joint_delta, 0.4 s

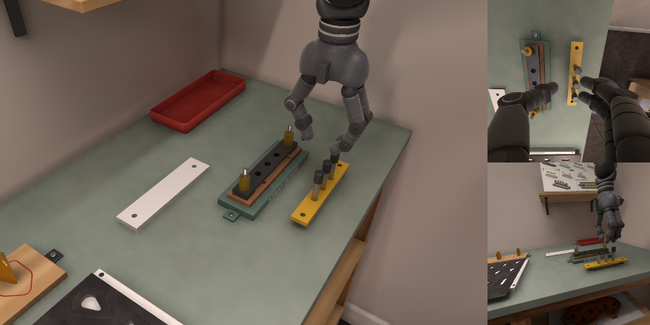R joints 144 41 -133 111 -77 35 -51, 674 -319 992, -4 -2 -100, -94 -33 4, 38, tips 0 -30 176, 15 30 178, -15 30 177. Torso joints 465. Base. Camera 297 172 1403, 60 -50 -62, -61 -79 4

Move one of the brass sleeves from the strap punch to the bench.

R455455476373510505419482t500515496i500488497m500489498 T499 B500500500
